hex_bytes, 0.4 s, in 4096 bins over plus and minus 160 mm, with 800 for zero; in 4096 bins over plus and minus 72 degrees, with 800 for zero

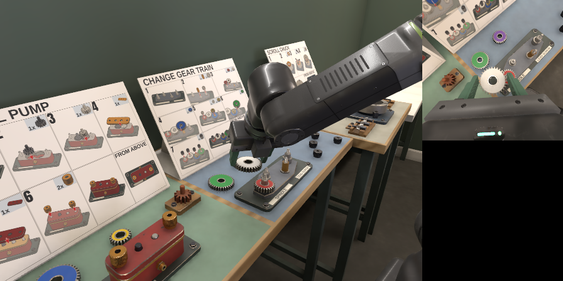R 83 324 601, -9 86 51, 98 0 18, 63. Camera 442, 0 42 91, 100 1 0

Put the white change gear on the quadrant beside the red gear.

96EAE0A4179D80989D846
